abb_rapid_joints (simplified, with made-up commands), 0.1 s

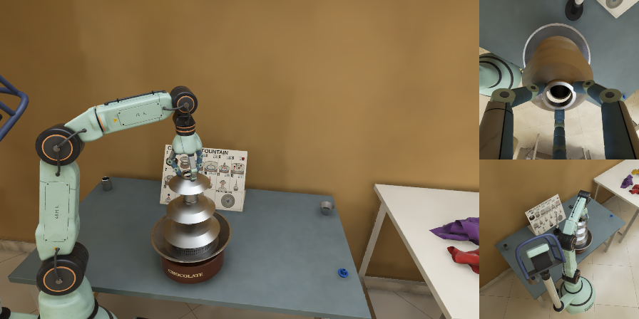R joints 66 -2 77 13 98 26, 237 -322 405, 2 -3 -100, 1 -100 3, 49, tips 0 -33 146, 28 16 146, -27 16 145. Torso joints 58. Base. Camera -596 -556 913, 88 7 -47, 10 -99 4
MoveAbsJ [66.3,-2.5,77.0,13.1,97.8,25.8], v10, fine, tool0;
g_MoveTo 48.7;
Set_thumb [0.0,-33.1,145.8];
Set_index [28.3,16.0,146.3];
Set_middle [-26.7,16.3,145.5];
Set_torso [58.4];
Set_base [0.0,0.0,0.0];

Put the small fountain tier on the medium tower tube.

MoveAbsJ [65.5,-2.7,77.4,12.1,97.0,26.4], v40, fine, tool0;
g_MoveTo 34.1;
Set_thumb [0.0,-7.2,135.1];
Set_index [-4.4,-4.3,127.2];
Set_middle [3.7,0.0,129.4];
